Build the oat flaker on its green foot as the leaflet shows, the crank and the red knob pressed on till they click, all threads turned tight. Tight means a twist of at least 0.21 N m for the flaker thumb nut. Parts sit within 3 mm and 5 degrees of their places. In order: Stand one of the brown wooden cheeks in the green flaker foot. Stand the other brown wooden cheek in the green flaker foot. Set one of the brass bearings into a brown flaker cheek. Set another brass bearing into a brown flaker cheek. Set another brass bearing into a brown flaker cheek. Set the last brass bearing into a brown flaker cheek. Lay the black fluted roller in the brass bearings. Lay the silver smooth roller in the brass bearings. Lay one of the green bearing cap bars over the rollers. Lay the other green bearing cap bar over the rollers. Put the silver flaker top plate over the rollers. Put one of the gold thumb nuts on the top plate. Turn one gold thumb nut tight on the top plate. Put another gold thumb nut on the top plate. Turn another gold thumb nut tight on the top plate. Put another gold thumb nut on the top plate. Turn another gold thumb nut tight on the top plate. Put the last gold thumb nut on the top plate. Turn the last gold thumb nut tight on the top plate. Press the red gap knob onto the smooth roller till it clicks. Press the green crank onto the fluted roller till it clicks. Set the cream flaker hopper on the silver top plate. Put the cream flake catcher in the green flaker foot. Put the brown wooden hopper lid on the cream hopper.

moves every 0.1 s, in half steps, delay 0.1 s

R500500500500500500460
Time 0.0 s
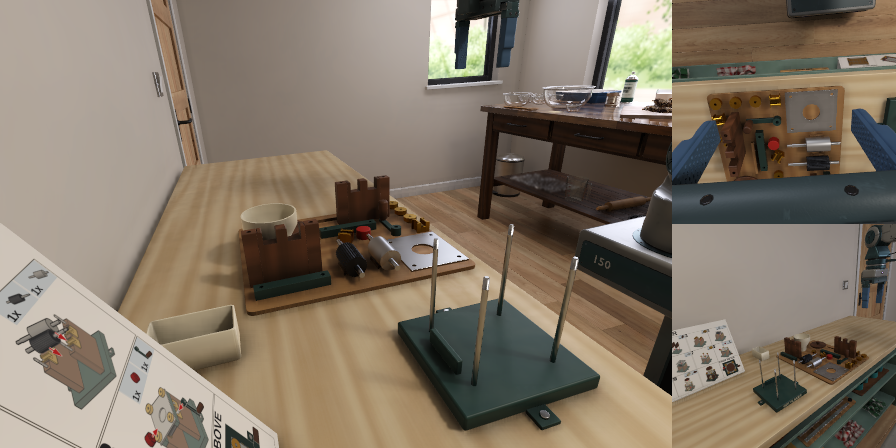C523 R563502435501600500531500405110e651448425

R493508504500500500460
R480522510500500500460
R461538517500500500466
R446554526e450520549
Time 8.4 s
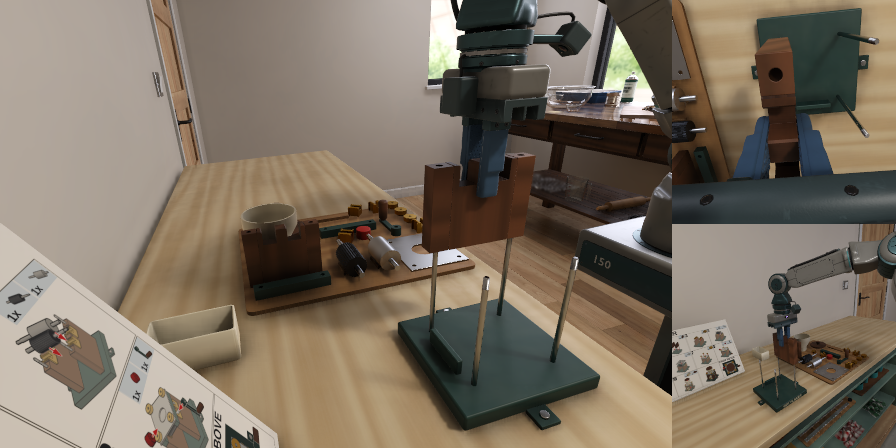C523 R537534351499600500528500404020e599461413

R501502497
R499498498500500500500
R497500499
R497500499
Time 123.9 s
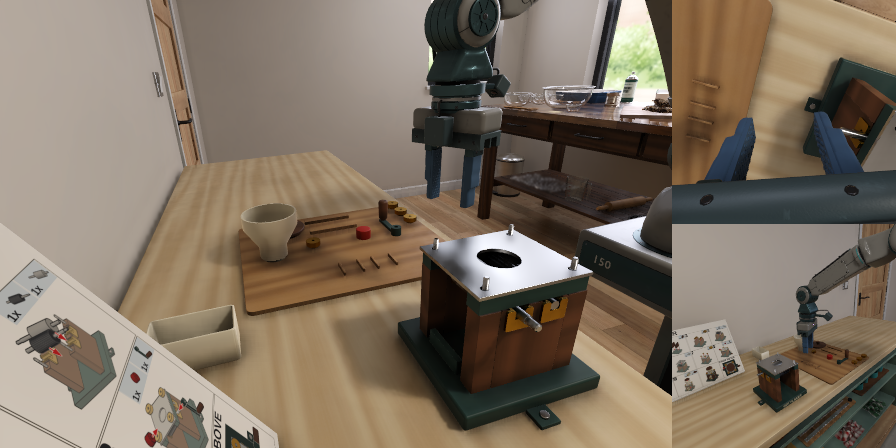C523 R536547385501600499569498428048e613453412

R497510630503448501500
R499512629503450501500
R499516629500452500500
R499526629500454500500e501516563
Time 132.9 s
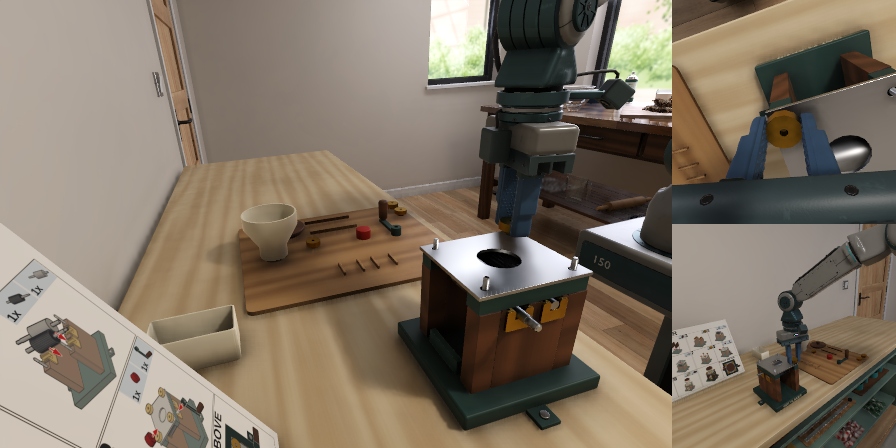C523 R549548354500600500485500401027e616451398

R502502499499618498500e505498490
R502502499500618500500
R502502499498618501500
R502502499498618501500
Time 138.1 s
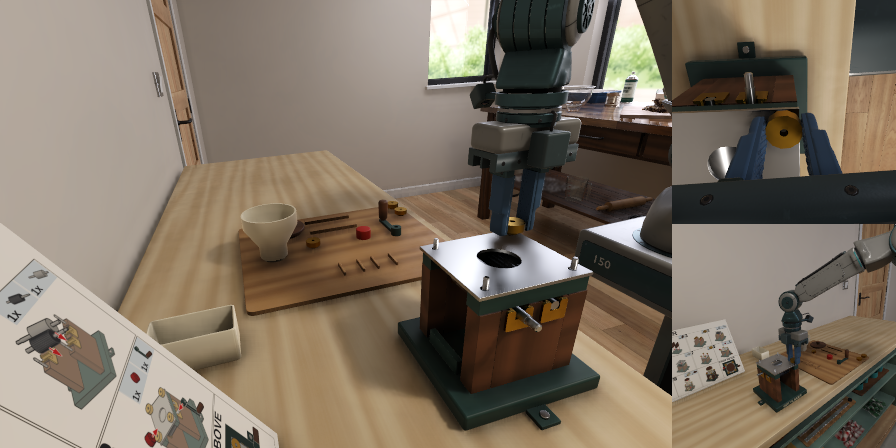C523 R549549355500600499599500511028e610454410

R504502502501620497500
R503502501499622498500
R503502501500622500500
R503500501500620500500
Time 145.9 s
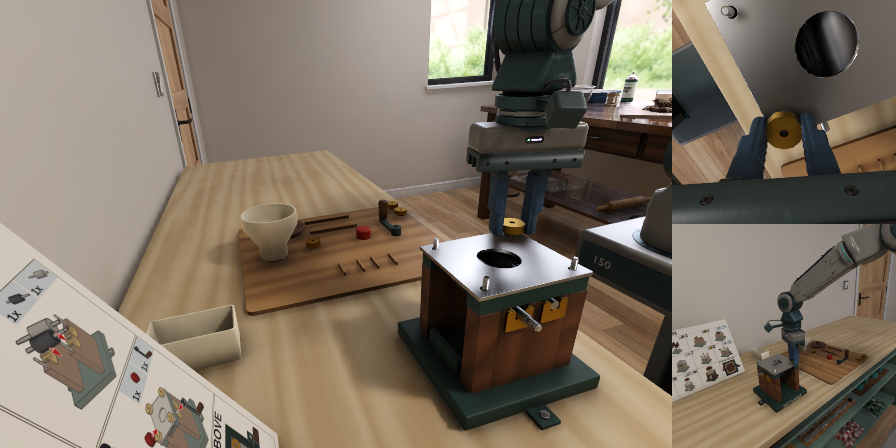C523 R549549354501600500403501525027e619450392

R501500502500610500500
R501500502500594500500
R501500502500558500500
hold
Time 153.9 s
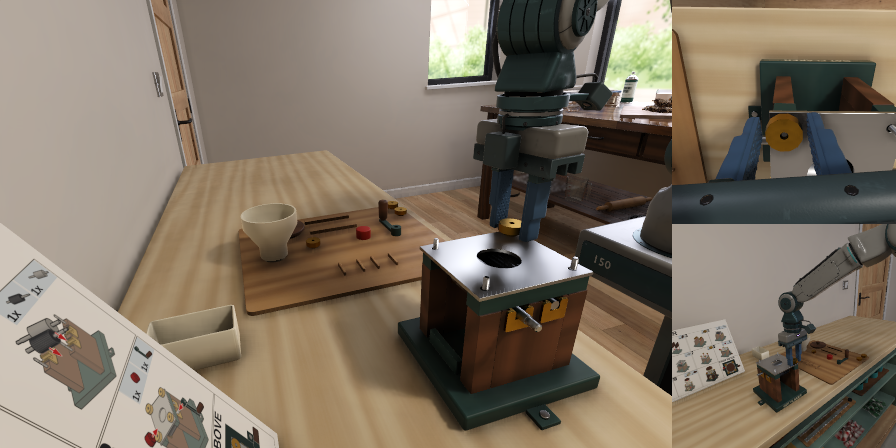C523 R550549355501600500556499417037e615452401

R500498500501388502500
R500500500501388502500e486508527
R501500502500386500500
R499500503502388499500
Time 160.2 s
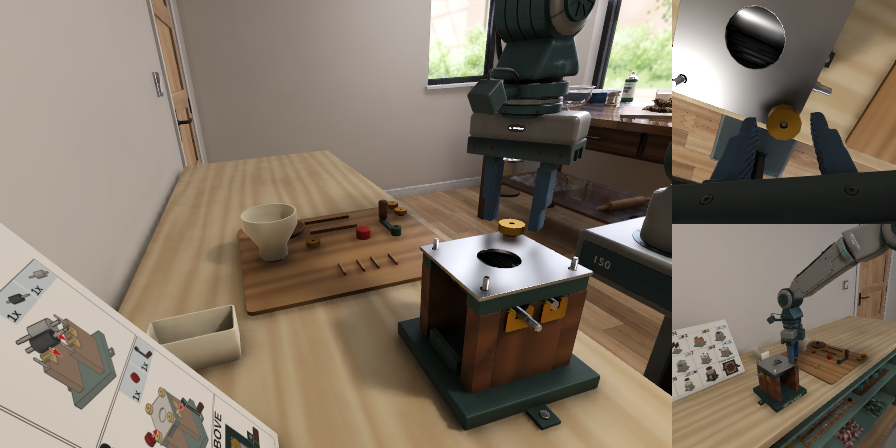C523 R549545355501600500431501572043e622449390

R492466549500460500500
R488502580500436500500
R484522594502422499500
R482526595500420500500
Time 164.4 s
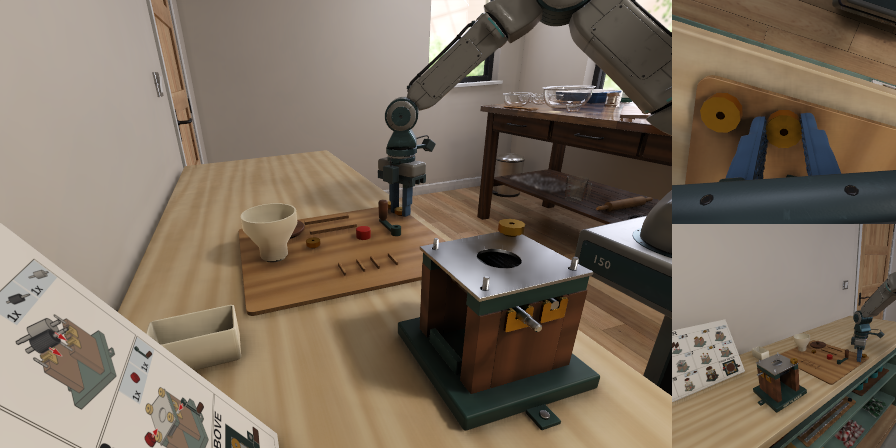C523 R531583458501600500563499422027e601471442

R508452474500480500500
R517450443500454500500
R524456416500434500500
R528460404500426500500
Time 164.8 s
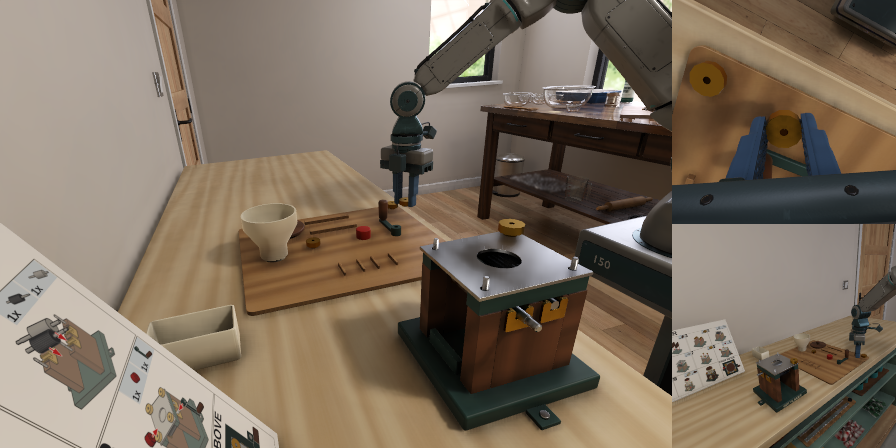C523 R534573448501600500582499443027e607465438

R530462402500424500500
R530462402499424498500
R529464401497424499500
R527464402498424501500
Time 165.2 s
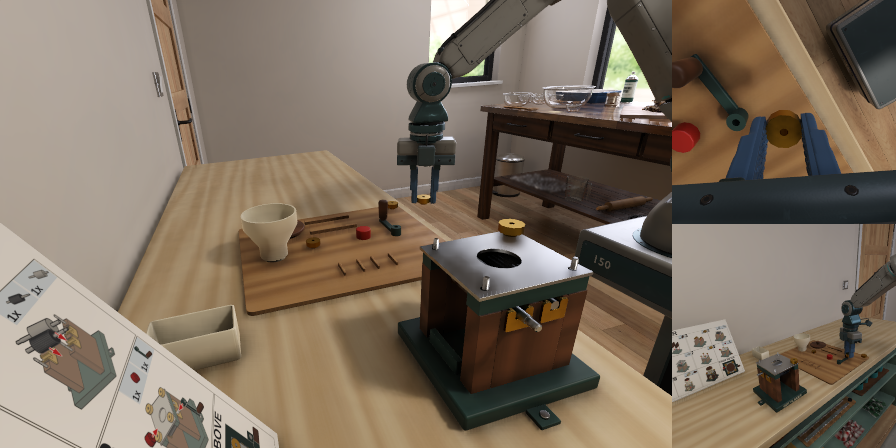C523 R541565427501600499600499496027e615458430

R525462403500424500500
R521462403500424500500e522484478
R512464404499424498500
R503464405499424498500
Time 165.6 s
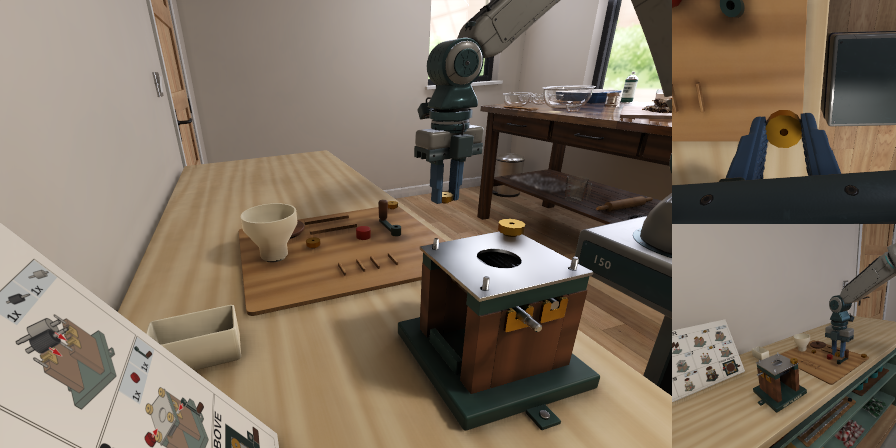C523 R545557407501600499587500549027e620454425

R491462405500424500500
R480464405500424500500
R471464405500424500500
R465464407497424499500
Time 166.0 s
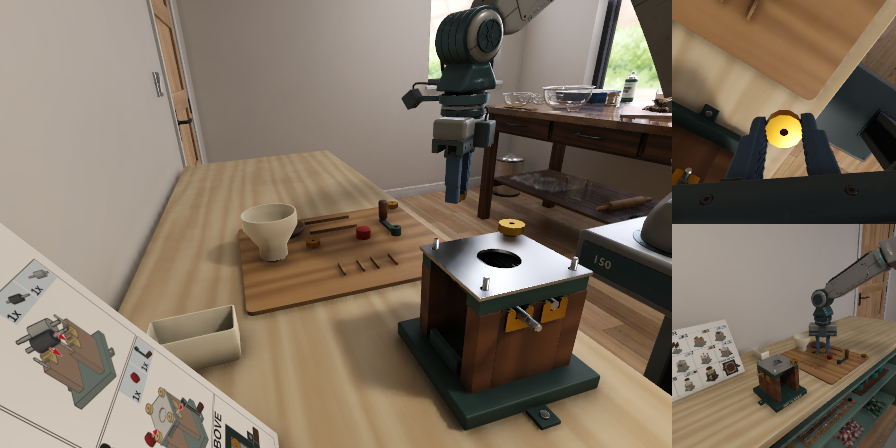C523 R542549387501600500547500588027e614455423

R462464406498424501500
R459464405500424500500
R459464405500424500500
R458464406500424500500
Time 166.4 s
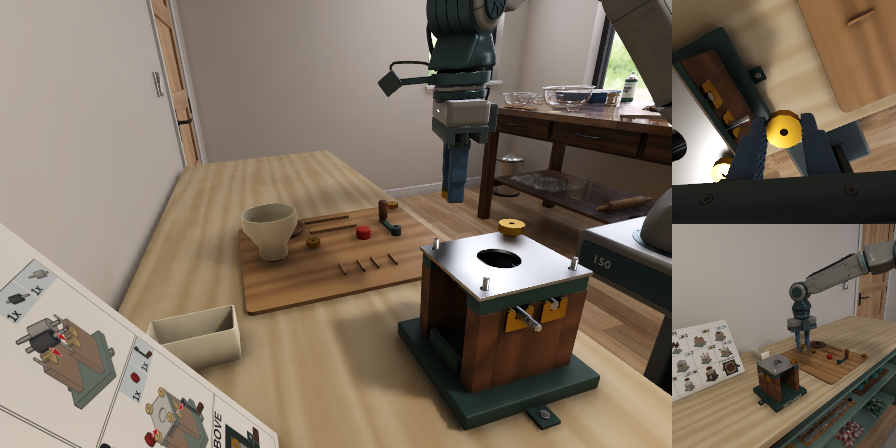C523 R534542367502600500493500600027e600462421

R460468410498426501500
R463478412498430501500
R472498430500444500500e443544467
R482524459501468502500
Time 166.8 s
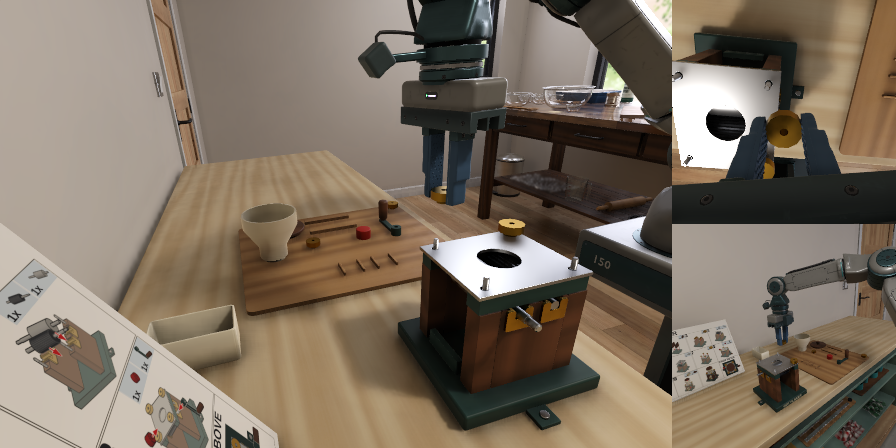C523 R526538349502600500446501584027e586472414

R492530486500488500500
R499518498498496501500
hold
hold
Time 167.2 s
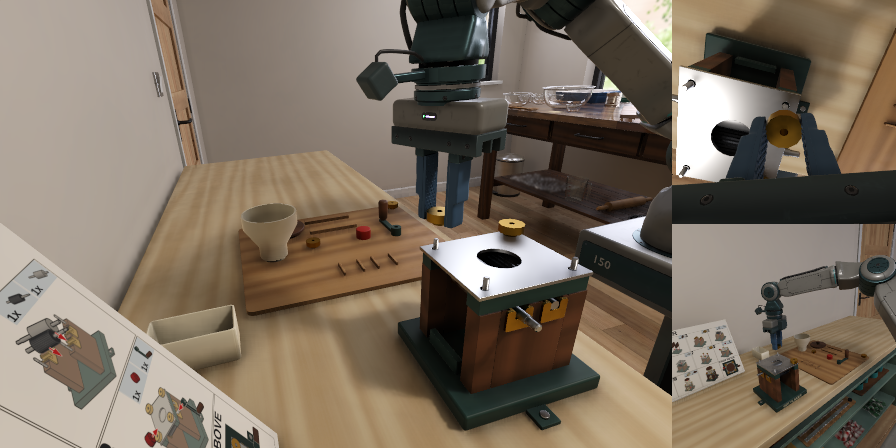C523 R525542347501600500441501581027e584474413

hold
R498510501500490500500
R497522499500478500500
R496528500500480500500
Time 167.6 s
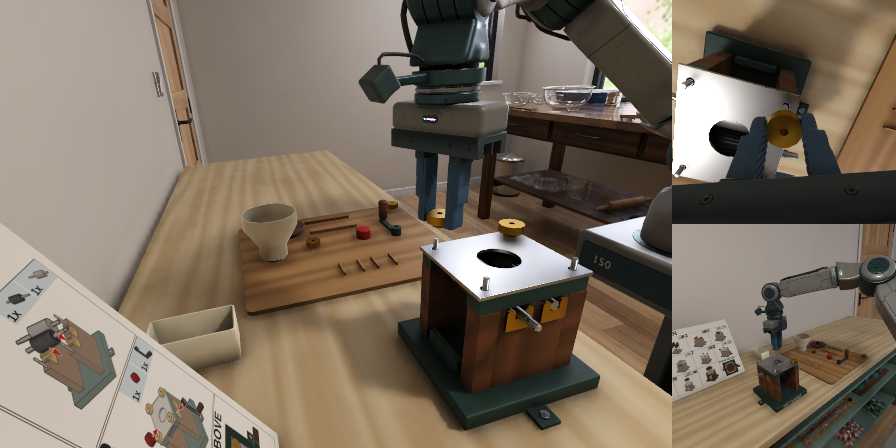C523 R525544347502600500435501576027e583475414

R497526499500486500500
R500522500
R500520500
hold
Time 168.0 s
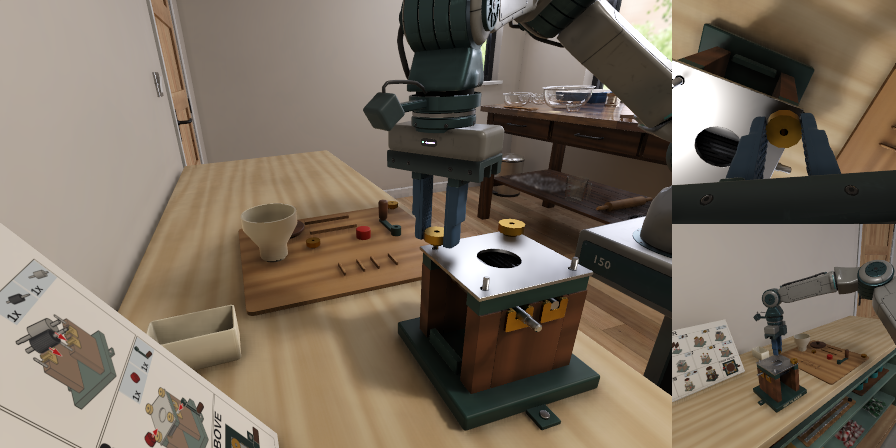C523 R525549347502600500431501572027e581477414

R500506500
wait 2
R500506500500536500500
R501506502500574500500
R501506502500600500500
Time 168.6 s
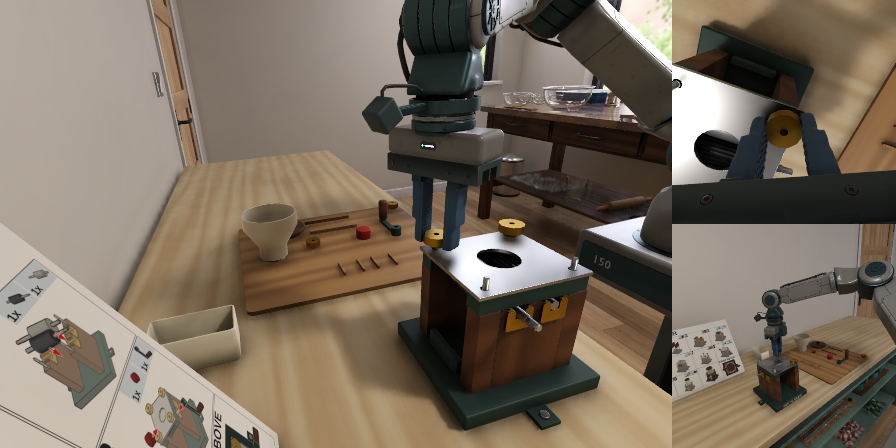C523 R525549347501600500444501583027e582475413

R501506502500612500500
R501504502500618500500e518478475
R501504502500618500500
R501504502500618500500
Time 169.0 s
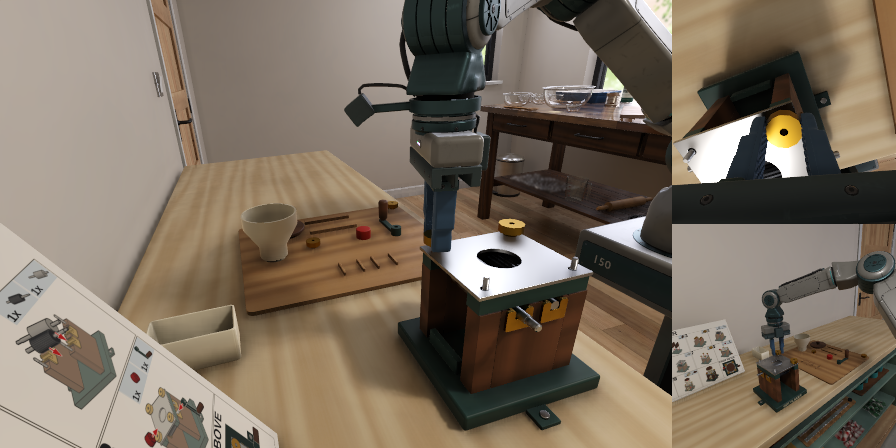C523 R525549347501600500520500598027e587470407

R501504502500618500500
R501504502500618500500
R501504502500618500500
R501504502500618500500
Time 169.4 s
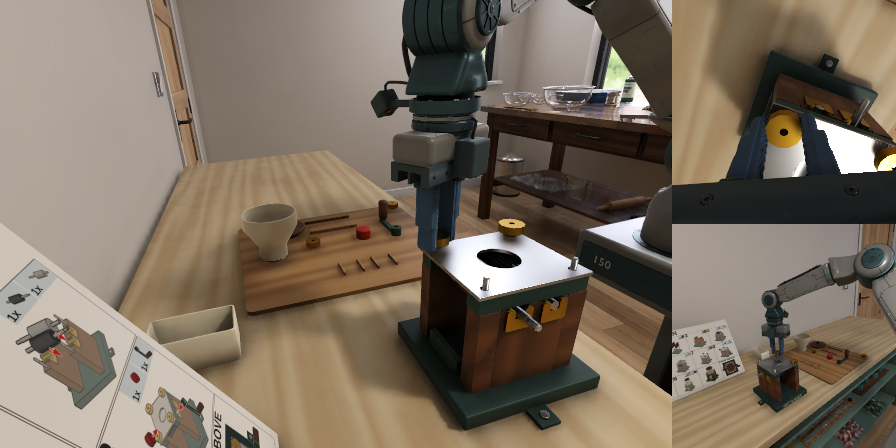C523 R525549347501600500586499551027e591466401

R503504501500618500500e514488477
R503504501500618500500
R503504501499618498500
R503504501499618498500
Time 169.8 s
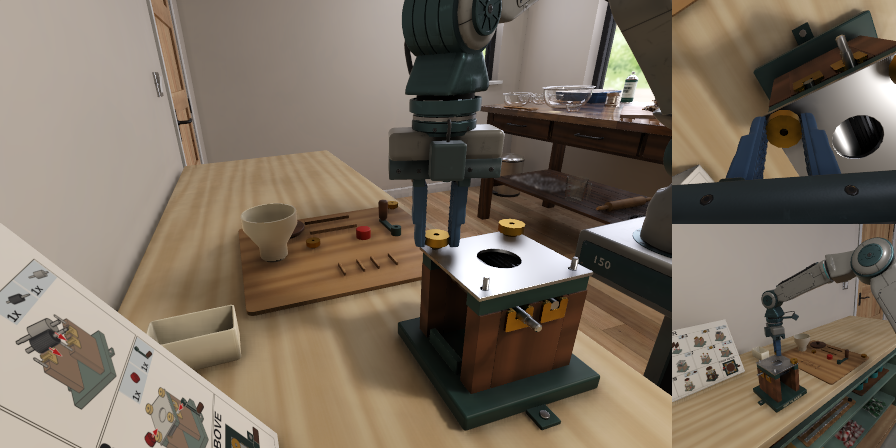C523 R525549347501600500595499469027e594464396

R503504501500618500500
R503504501500618500500
R503504501499618498500
R503504501499618498500
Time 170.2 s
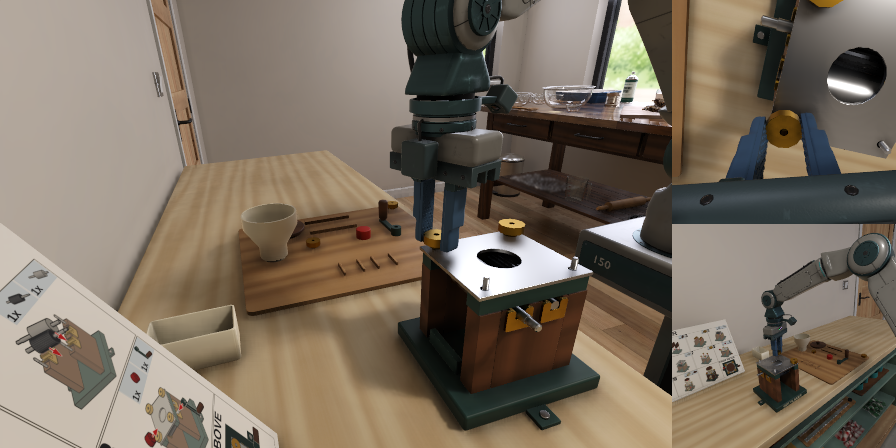C523 R524549347500600500540500408027e597462390

R503502501500618500500
R503502501500618500500
R503502501500618500500e509498483
R502502499500618500500
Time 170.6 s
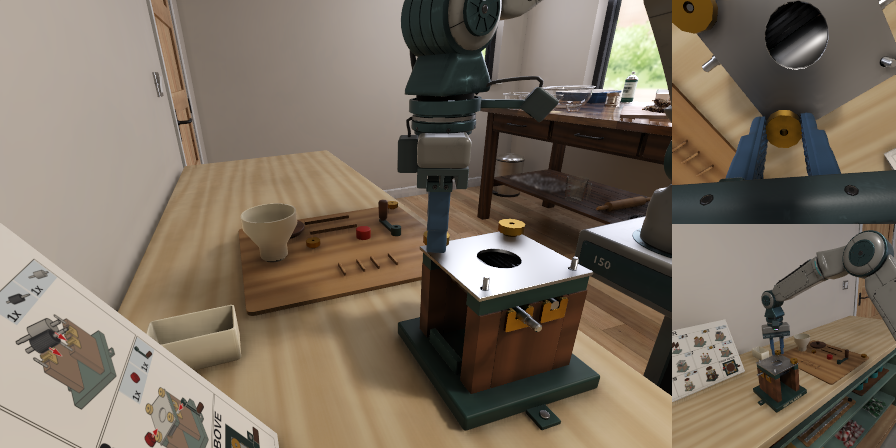C523 R524549347500600501468501405027e599461386

R502502499498618501500
R502502499498618501500
R502502499500618500500
R502502499500618500500
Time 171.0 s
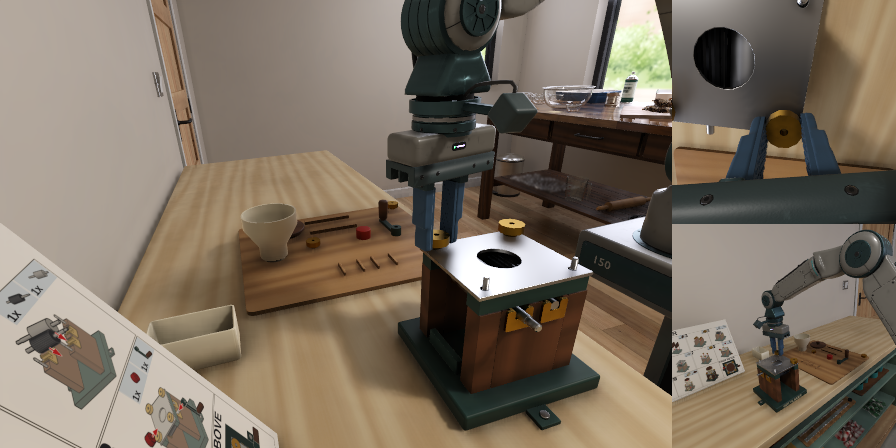C523 R525549347501600501404501471027e601461381

R500502500498618501500
R500502500500618500500
R500502500500616500500
R500502500500608500500
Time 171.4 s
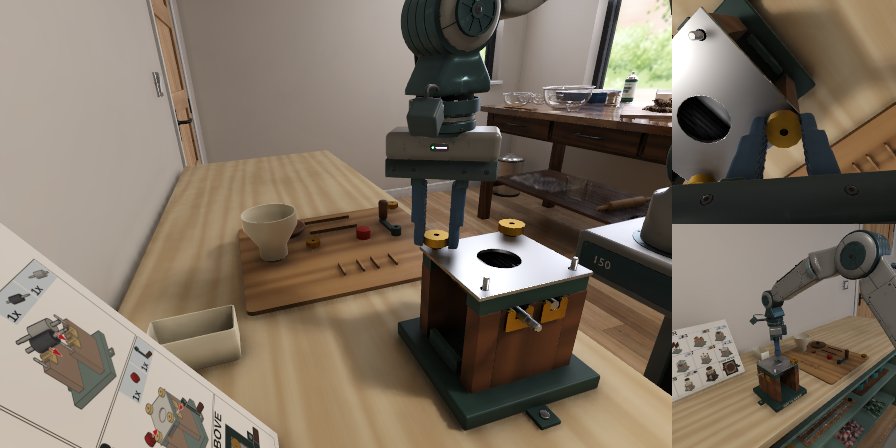C523 R525549347501600501415500552027e603461376

R500502500500592500500
R500502500500556500500
R500502500500522500500
hold
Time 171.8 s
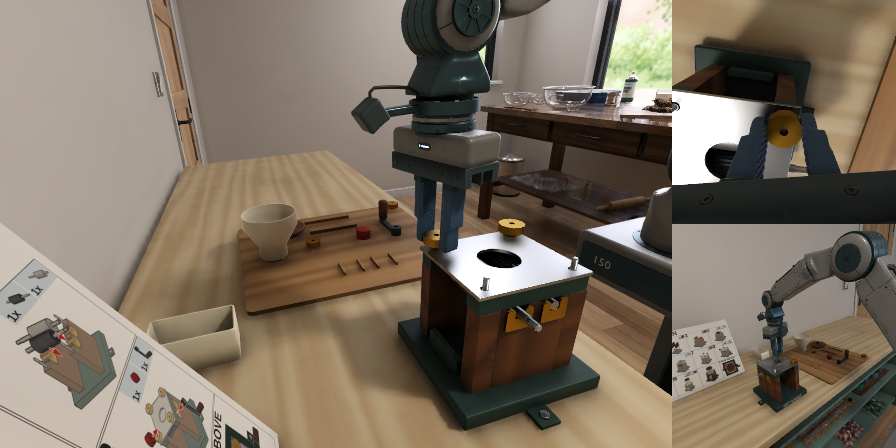C523 R525549347501600501453500588027e604461373

hold
R500502500500462500510
R500502500500422500500e492496521
R500500500500396500500
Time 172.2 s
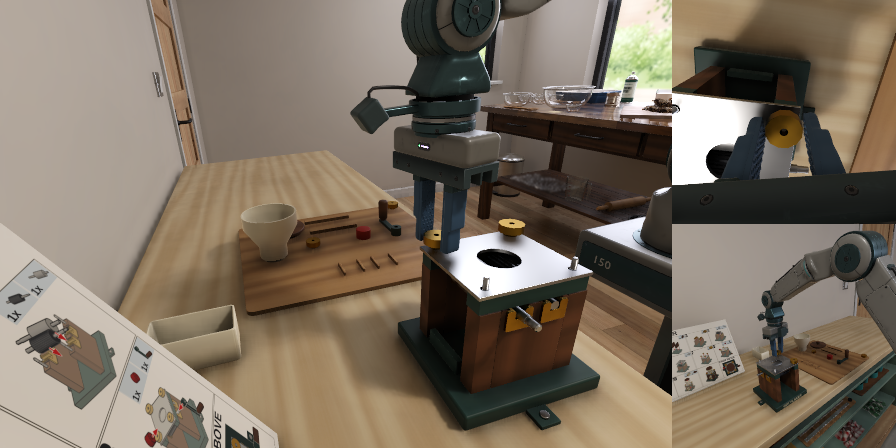C523 R525549347501600501439500579037e603461375

R500498500500386500500
R502498499500380500500
R500498500500380500500
R500500500500380500500
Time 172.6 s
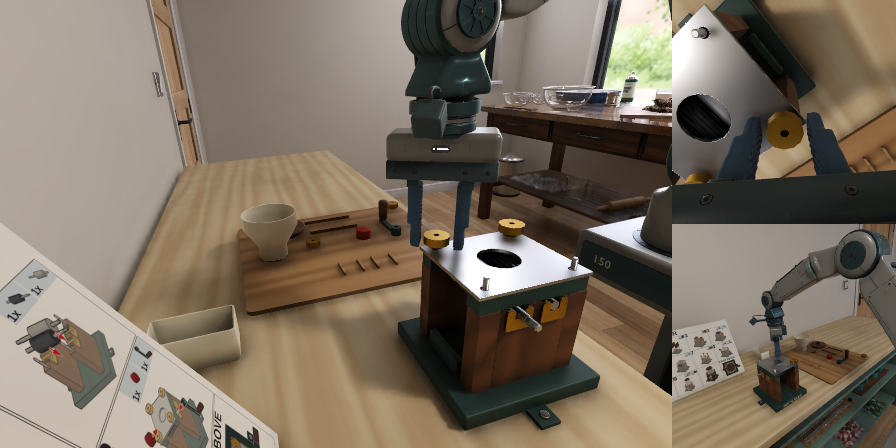C523 R525549347501600501400500508037e601461380

R500502500500380500500
R502500499500378500500
R503500501499378498500e488504531
R501500502499380498500
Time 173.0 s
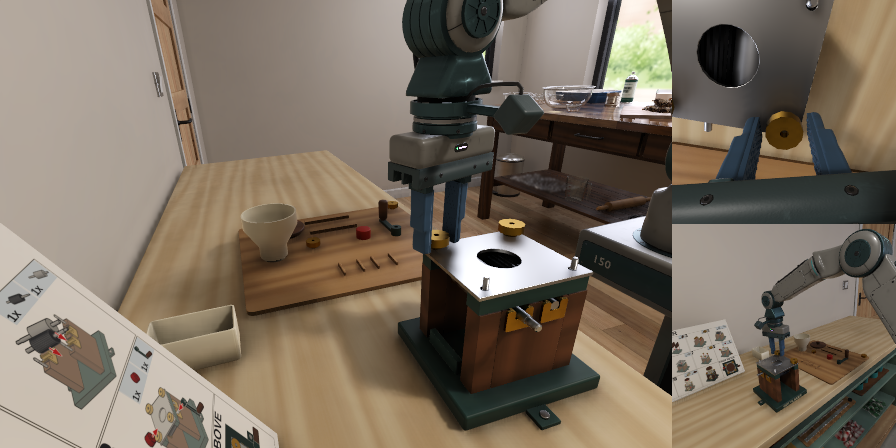C523 R525549347500600501430501429037e599461385

R499500503500380500500
R500500500500380500500
R500500500500380500500
R498502501500380500500
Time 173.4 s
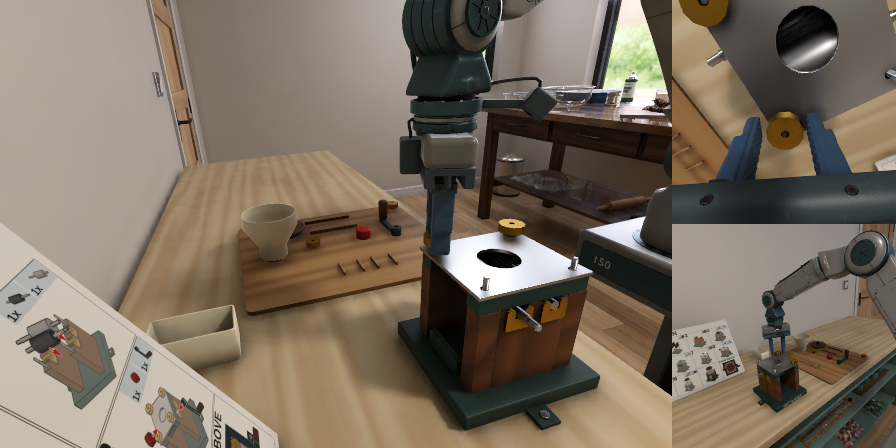C523 R525549347501600500510500400037e597462390

R501500502500380500500
R501500502500380500500e485508530
R500500500500380500500
R498500501500378500500
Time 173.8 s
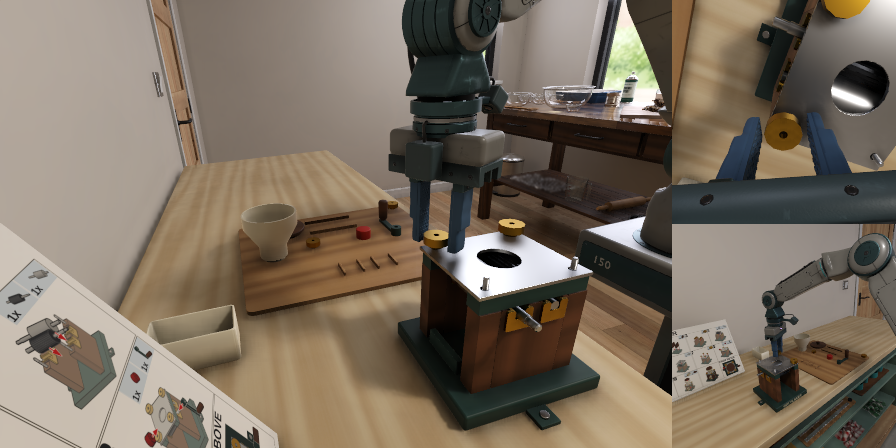C523 R525549347501600500583499444037e594464396

R500500500500378500500
R500500500500380500500
R498502501500380500500e481516530
R500500500500380500500
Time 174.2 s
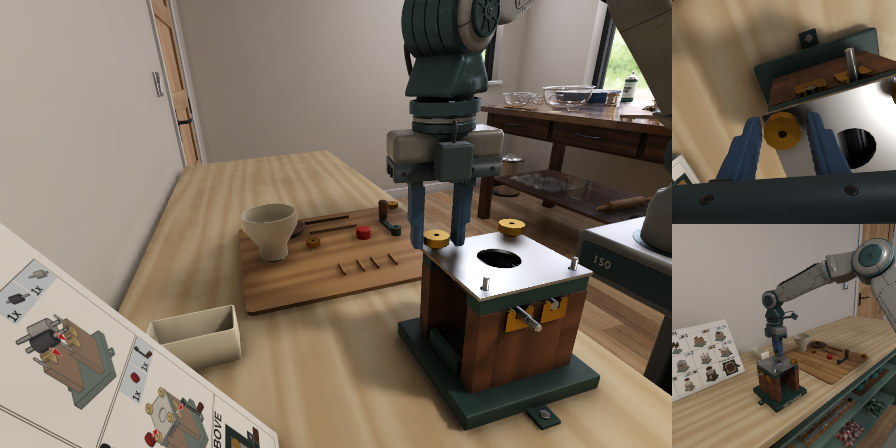C523 R525549347501600500596499528037e591466401

R500500500500382500500
R500500500500390500500
R497500499500406500500
R498500501500444500500e488512519
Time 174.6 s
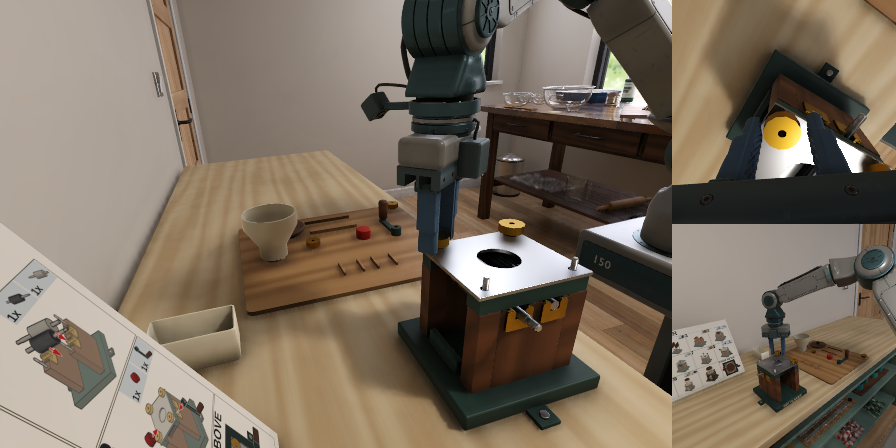C523 R525549347501600501545499589037e587470406

R502500499500480500500
hold
R500500500500500500500
hold
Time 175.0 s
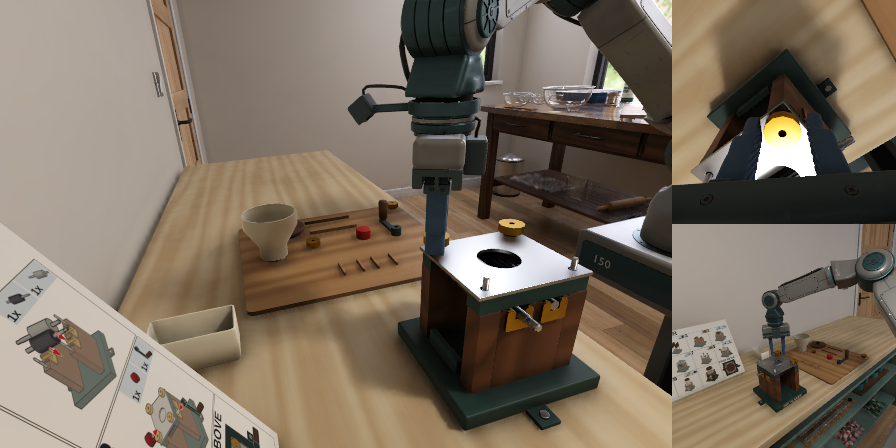C523 R525549347501600501530499595037e586470407

hold
R500500500500538500463
R502500499500578500500
R502500499500604500500
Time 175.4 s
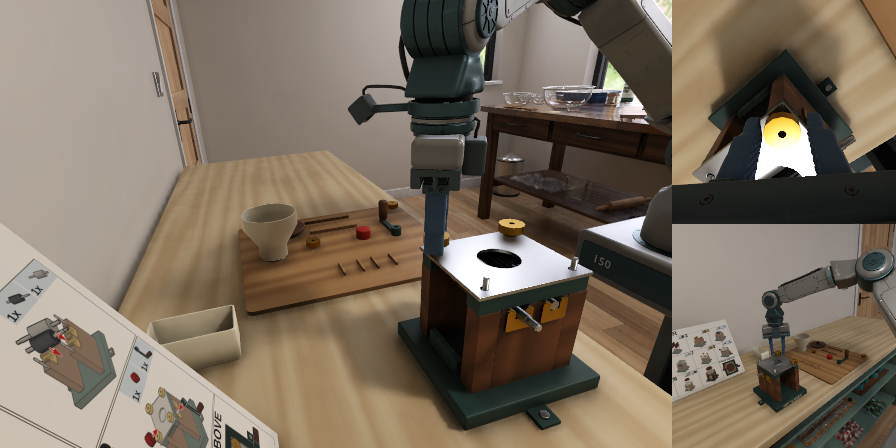C523 R524550347501600500546499589028e588469405

R503500501500614500500
R503500501500620500500
R503500501500620500500
R503500501500620500500e516488476
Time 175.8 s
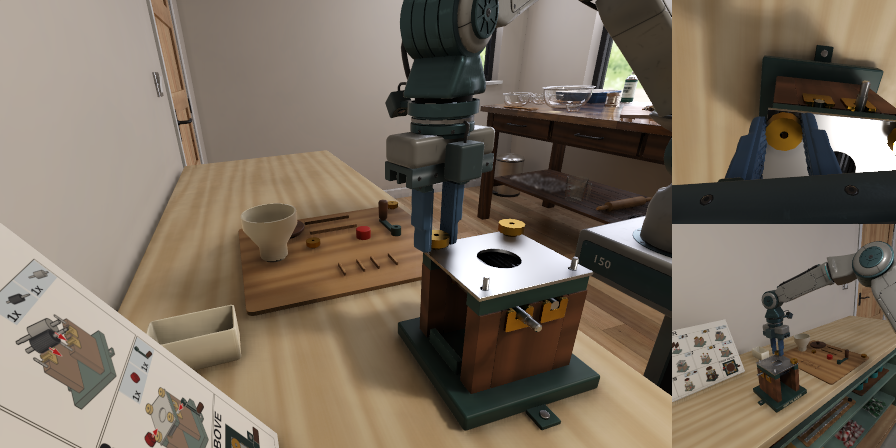C523 R525550347501600500597499526028e592465399

R503500501500620500500
R503500501500620500500
R503500501500620500500
R503500501500620500500
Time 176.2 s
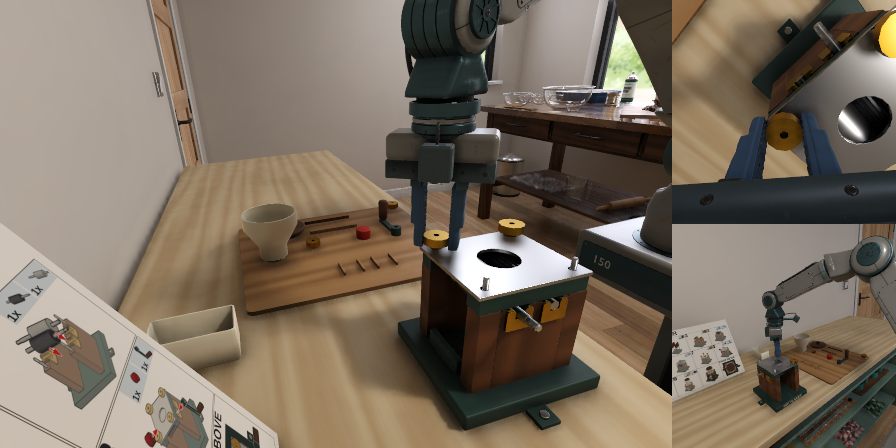C523 R525549347501600500582499443028e595463394

R502500499502620499500
R502500499499622498500
R502500499500622500500
R500500500500620500500
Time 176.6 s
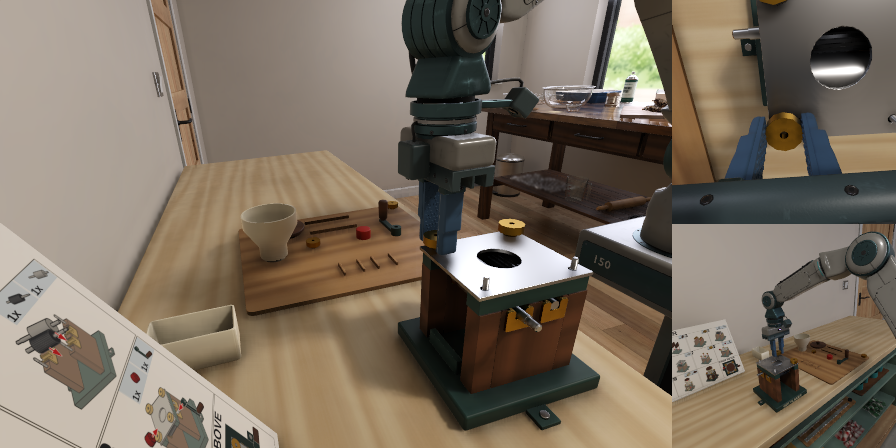C523 R525549347501600500508500400028e598461388

R500500500500620500500e507498481
R500500500500620500500
R500500500500620500500
R501500502500620500500
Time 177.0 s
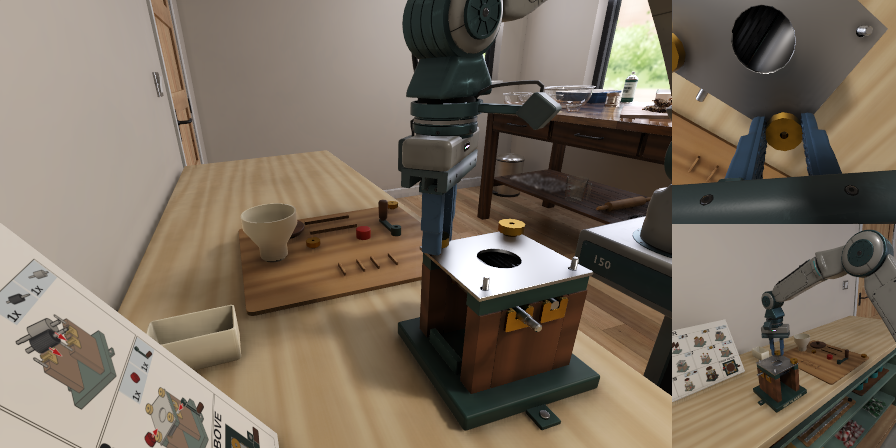C523 R525549347500600500429501429028e600461383

R501500502500620500500
R501500502500622500500
R501500502500622500500
R501500502500620500500
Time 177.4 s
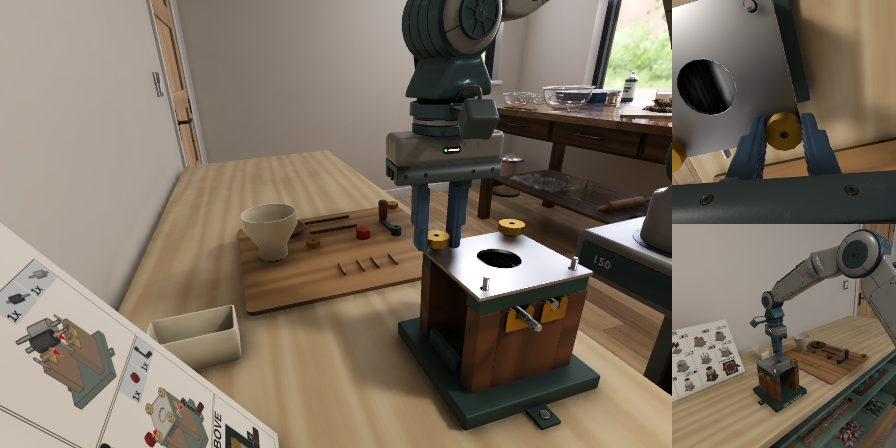C523 R525549347500600501400500509027e602461378

R501500502500618500500
R501500502500610500500
R501500502500594500500e504500488
R501498502500556500500
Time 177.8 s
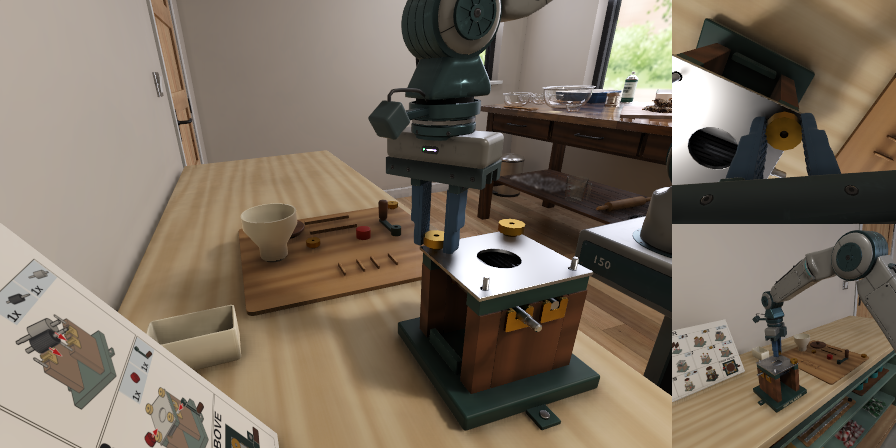C523 R524549347500600501439500579027e603461374

R501498502500522500500
hold
hold
R501498502500460500510
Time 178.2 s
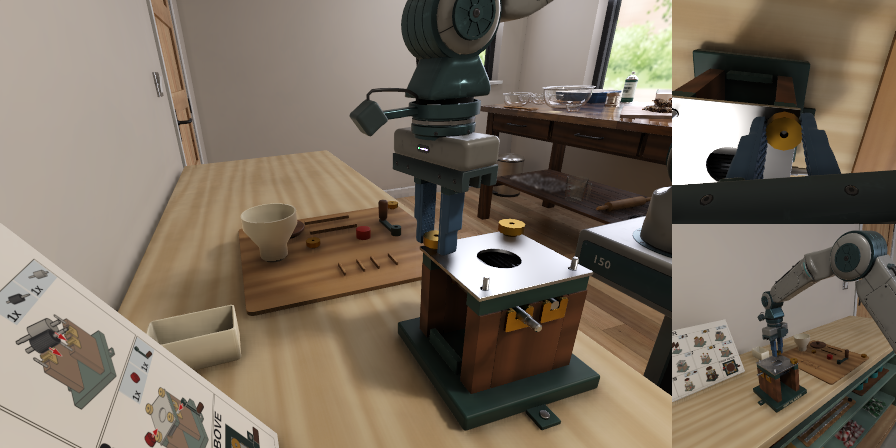C523 R524549347500600501453499588027e603461374

R501498502500422500500
R503500501500396500500
R502500499500386500500
R501500497500380500500
